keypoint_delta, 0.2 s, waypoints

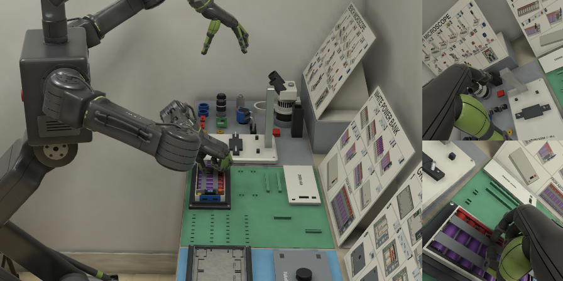R 20 932 1758, 4 100 1, 100 -4 3, 3, tips 17 34 106, 18 58 108, 7 44 64, -10 42 57, -22 41 52. L 42 626 1947, 0 100 0, -98 0 -17, 96, tips 15 12 123, 21 -106 124, 4 -106 125, -13 -107 122, -28 -104 102. Base. Camera 1743, 0 43 90, 100 -1 0

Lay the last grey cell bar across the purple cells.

R500501500504500501495500500t500500499i501499500m500500500r500500500l500500500 L500500500500500500500500500 B500500500
